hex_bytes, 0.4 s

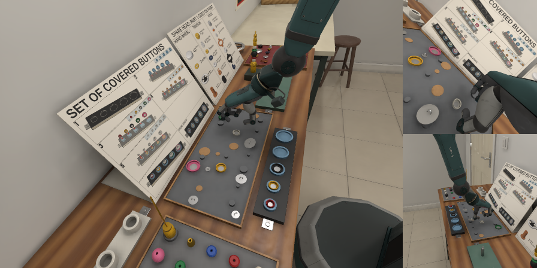R 63 430 498, -4 100 1, -95 -4 32, 25, tips 16 19 107, 17 74 108, 7 43 74. Camera 474, -8 68 73, 99 12 0

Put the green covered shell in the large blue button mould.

5DDA308398367EC8E6BE4800800800800800800800800800
